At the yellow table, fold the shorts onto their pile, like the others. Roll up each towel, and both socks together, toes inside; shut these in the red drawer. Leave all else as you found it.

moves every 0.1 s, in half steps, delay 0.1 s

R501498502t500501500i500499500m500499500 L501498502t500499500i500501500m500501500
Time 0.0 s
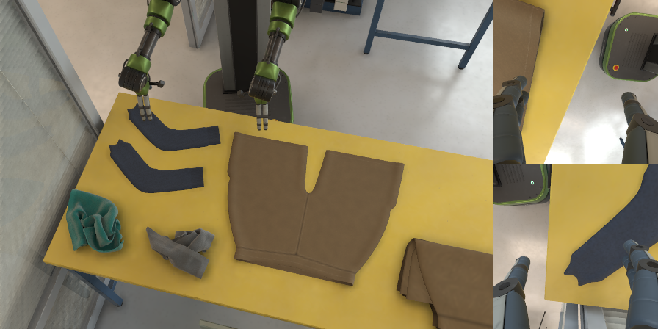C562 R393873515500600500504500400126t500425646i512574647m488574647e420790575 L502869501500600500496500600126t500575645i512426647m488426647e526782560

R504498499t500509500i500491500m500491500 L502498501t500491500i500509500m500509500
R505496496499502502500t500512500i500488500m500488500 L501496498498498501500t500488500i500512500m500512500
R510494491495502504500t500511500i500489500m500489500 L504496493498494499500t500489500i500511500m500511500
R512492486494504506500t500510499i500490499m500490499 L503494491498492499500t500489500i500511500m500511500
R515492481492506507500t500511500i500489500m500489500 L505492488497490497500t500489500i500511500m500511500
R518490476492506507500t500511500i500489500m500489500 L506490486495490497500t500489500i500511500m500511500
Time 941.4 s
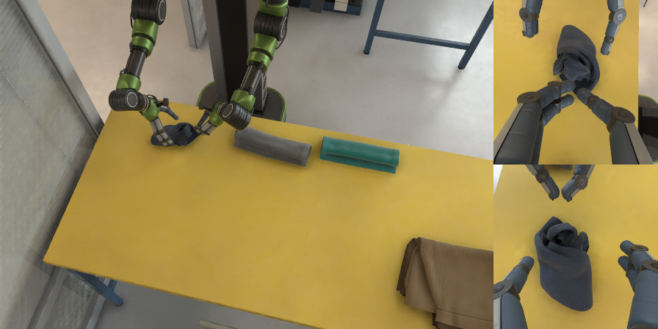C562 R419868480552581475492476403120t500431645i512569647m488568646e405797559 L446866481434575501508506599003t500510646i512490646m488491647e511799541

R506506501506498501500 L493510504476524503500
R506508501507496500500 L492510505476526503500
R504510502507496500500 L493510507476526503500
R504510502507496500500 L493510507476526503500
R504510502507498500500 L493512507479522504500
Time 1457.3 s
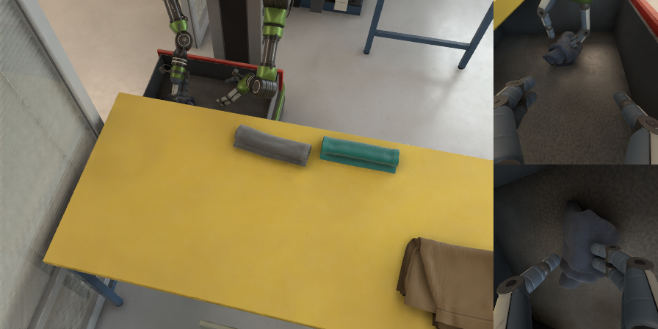C562 R415909546491593465524537590043t500469645i512529647m488530646e400808643 L463902548419557510522514597110t500564646i512437646m488437646e518812590

hold
hold
R501494502
R501488502
R501480502
R499474503499502503500
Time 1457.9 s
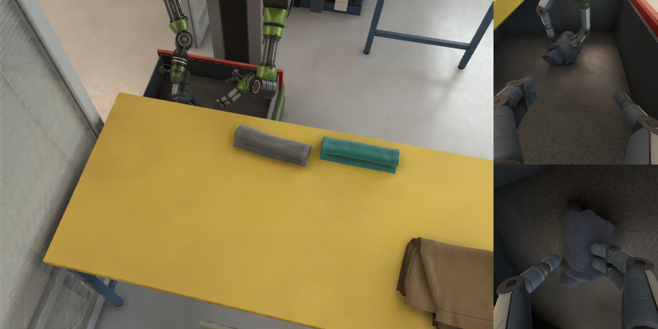C562 R415909546491593464524537590043t500469645i512529647m488530646e400808644 L463902548419557510522514597110t500564646i512437646m488437646e518812590

R499466503
R499460503
R502454506502504499500
R501450509503508498500
R500446512504514495500
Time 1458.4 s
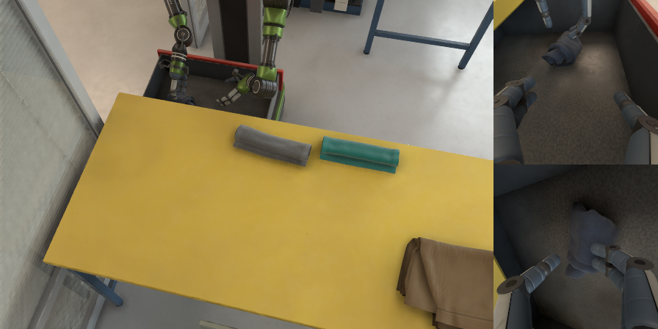C562 R415902547490593464525538589043t500469645i512529647m488530646e398806647 L463902548419557510522514597110t500564646i512437646m488437646e518812590

R499444517506520491500
R498446520506524487500
R498448523508528486500
R498452523508528486500
R499456522508530486500
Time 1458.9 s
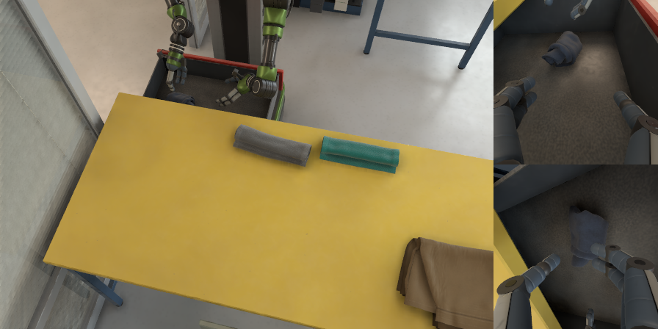C562 R414890551492595470542531585043t500469645i512529647m488530646e394804653 L463902548419557510522514597110t500564646i512437646m488437646e518812590

R497460518504528488500
R497466514502528489500
R498468511501526490500
R498470511500526493500
R498472511500526493500
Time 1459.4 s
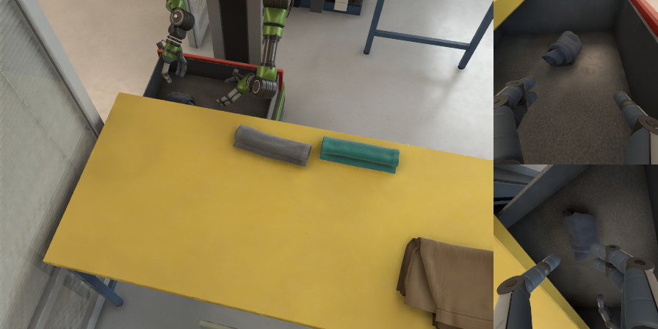C562 R414883554494596474559525577043t500469645i512529647m488530646e392803655 L463902548419557510522514597110t500564646i512437646m488437646e518812590

R499472510500526493500
R499474510500526493500
R498474508500526493500
R498476508499528491500
R498478508497528492500
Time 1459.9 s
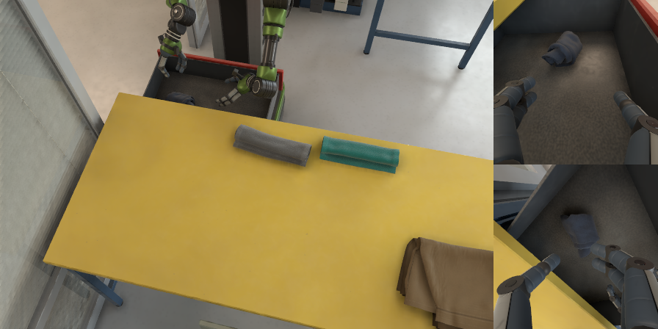C562 R413877556495597475574521564043t500469645i512529647m488530646e391802654 L463902548419557510522514597110t500564646i512437646m488437646e518812590

R498482508498528494500
R499484506498526494500
R499488506497526495500
R499490503497524495500
R499492503498522497500
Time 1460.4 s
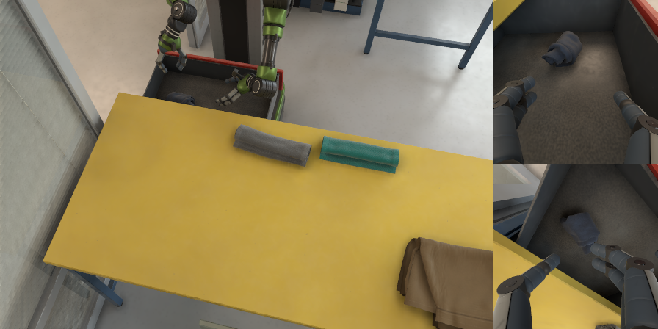C562 R413873557495597475586517548043t500469645i512529647m488530646e391803653 L463902548419557510522514597110t500564646i512437646m488437646e518812590

R499494503498518497500
R499496503496514498500
R501498502497510499500
hold
hold
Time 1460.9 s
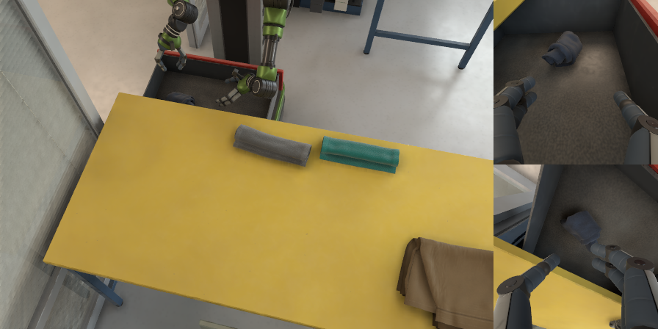C562 R412872557494596473592516536043t500469645i512529647m488530646e391803652 L463902548419557510522514597110t500564646i512437646m488437646e518812590

hold
hold
R500498500499504498500t500505500i500495500m500495500
R500498500498506497500 L503498501
R501500502495510496500t500505500i500495500m500495500 L503496501499500498500
R501500502495514496500t500505500i500495500m500495500 L506496501
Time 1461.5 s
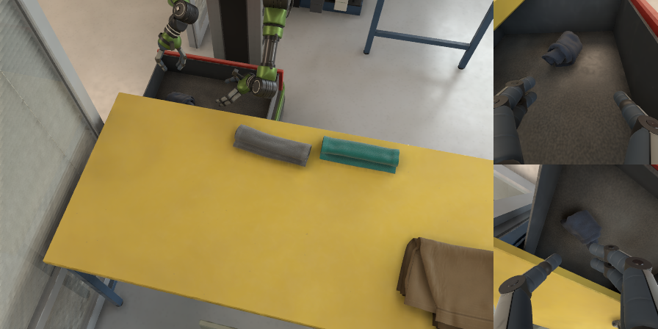C562 R412872557494596473593516533035t500473645i512525647m488526646e391803652 L463902548419557510522514597110t500564646i512437646m488437646e518812590

R502500503494518494500t500505500i500495500m500495500 L506496501497500499500
R503498501493520493500t500505500i500495500m500495500 L507494500497500499500
R503500501493522493500t500505500i500495500m500495500 L507494500496500498500
R503500501492524491500t500505500i500495500m500495500 L509492499
R506500501492528491500t500505500i500495500m500495500 L508490497495500496500
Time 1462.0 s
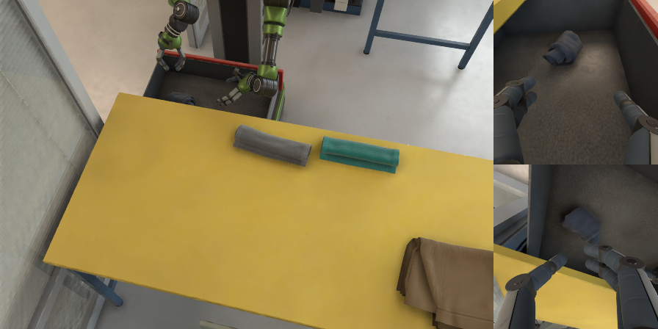C562 R413872557494595469597513522023t500480645i512519647m488520646e391804651 L465901548419558509522515596110t500564646i512437646m488437646e518812592

R506500501489532490500t500505500i500495500m500495500 L510490496
R507500500488534489500t500505500i500495500m500495500 L511490498495498496500
R506500498487536487500t500505500i500495500m500495500 L513490499495498496500
R508498497489538486500t500505500i500495500m500495500 L513488499494498494500
R511500498489540486500t500505500i500495500m500495500 L514486496494500494500
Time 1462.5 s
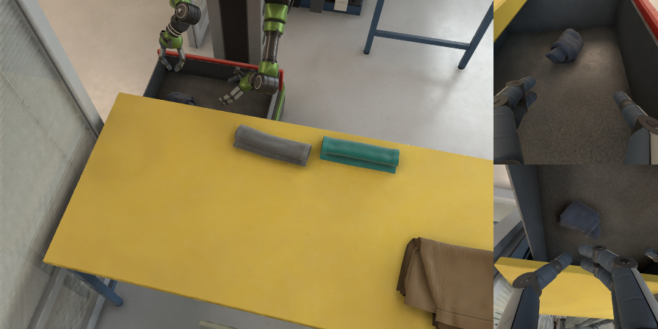C562 R414872557494593463600505496007t500488645i512511647m488512647e391805649 L467899547421561507522518596110t500564646i512437646m488437646e519812596

R511500498489542486500t500505500i500495500m500495500 L514484496494500494500
R511500498490542485500t500505500i500495500m500495500 L514484496494498494500
R511498495490542485500t500501500i500499500m500499500 L514484496494498494500
R511498495490540485500t500504499i500496499m500497499 L516486495494498494500
R514500496490538485500t500507497i500494498m500495498 L516486495495498492500
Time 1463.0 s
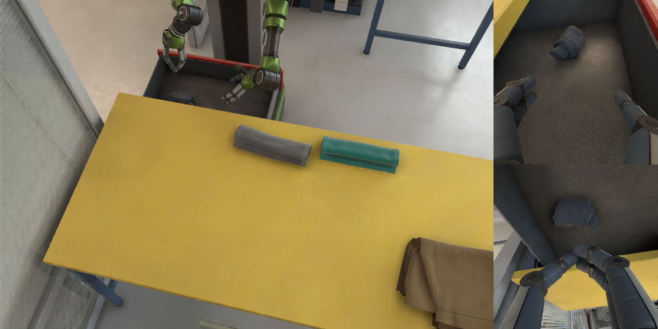C562 R416872556492591458595494469000t500494646i512506647m488507647e393806646 L470896546424564504522520595110t500564646i512437646m488437646e519812600

R514500496492538484500t500509496i500493497m500493497 L516484495493498493500
R514500496495536484500t500505498i500496498m500496499 L514484496493498493500
R513500494495536484500t500501499i500498499m500499499 L514484496493498493500
R513500494496534486500m500499500 L514484496493498493500
R515502493496532486500 L515482493493498493500
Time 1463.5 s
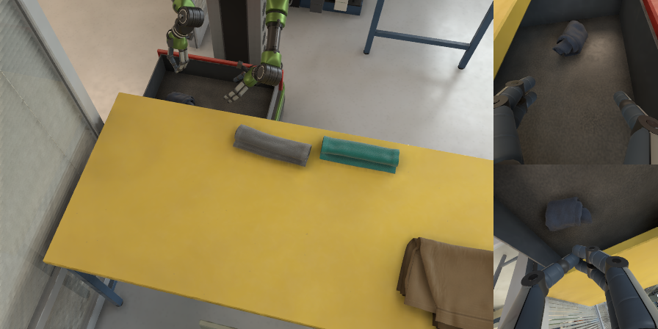C562 R418872555490589456582482445000t500496645i512504646m488505646e395807643 L473893545427569500522523595110t500564646i512437646m488437646e520812604

R516504492497532483500 L516482495493498493500
R520508490497532483500 L516482492494496490500
R521512489495534482500 L516480492494496490500
R523516488495534482500 L517480489491496489500
R524520485495534482500 L517480489491496489500
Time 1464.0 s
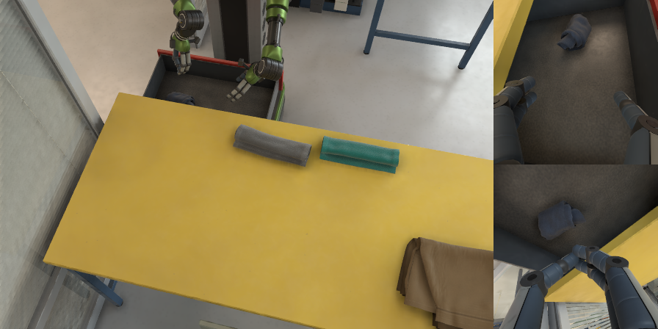C562 R422873553490589456564472428000t500495644i512504646m488505646e398809640 L476890543432573495521527594110t500564646i512437646m488437646e520811608

R524522485495534482500 L516480488491496489500
R525524484495534482500 L516478488491496489500
R527526483495534482500 L516478488493496488500
R526530481495534482500 L516478488493496488500
R526530481495534482500 L516480488493496488500
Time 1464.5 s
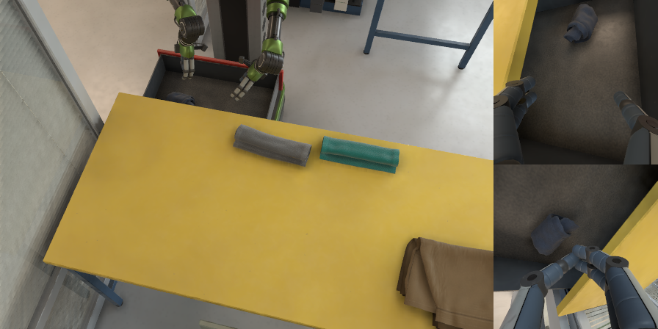C562 R428879549491589455537461416000t500495644i512504646m488505646e402810635 L480885540439578488521531593110t500564646i512437646m488437646e521810612

R524532482495532482500 L513480487491496489500
R523532483497530483500 L513482487491496489500
R520532483498528485500 L511482488493496488500
R518530484499528487500 L510484489494496490500
R516530485498526489500 L511486491494496490500
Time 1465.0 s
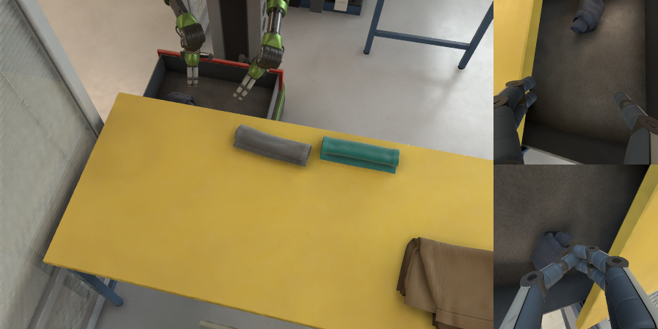C562 R432885546491589455514457411000t500495644i512504646m488505646e404811631 L483882537445582482521534592110t500564646i512437646m488437646e521810614

R515530486499524491500 L509486492493496493500
R513530487500520493500 L509488492493496493500
R512528485500520493500 L506488491495496492500
R510528486500518493500 L506490491495496492500
R509530487500518493500 L506490491495496492500
